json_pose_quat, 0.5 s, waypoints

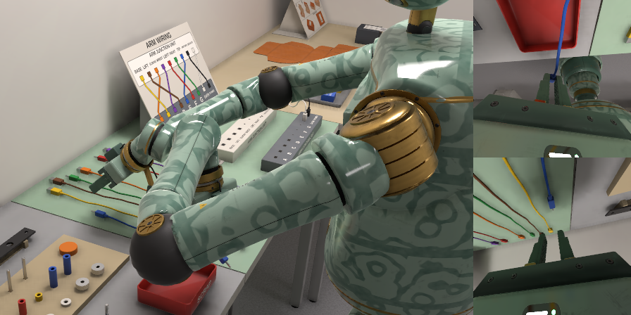R 676 -12 77, 71 -3 -70, 4 100 0, 23. L 324 136 112, -33 12 -94, -35 -94 0, 11. Base. Camera 31 929 729, 29 -84 -45, -93 -36 7
{"right": {"position": [0.676, -0.012, 0.077], "rotation": [0.385, 0.017, 0.923, -0.008], "gripper": 0.023}, "left": {"position": [0.324, 0.136, 0.112], "rotation": [0.030, -0.969, 0.174, 0.173], "gripper": 0.011}, "base": [0.000, 0.000, 0.000]}

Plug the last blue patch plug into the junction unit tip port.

{"right": {"position": [0.676, -0.002, 0.067], "rotation": [0.387, 0.012, 0.922, -0.008]}, "left": {"position": [0.324, 0.135, 0.112], "gripper": 0.000}}
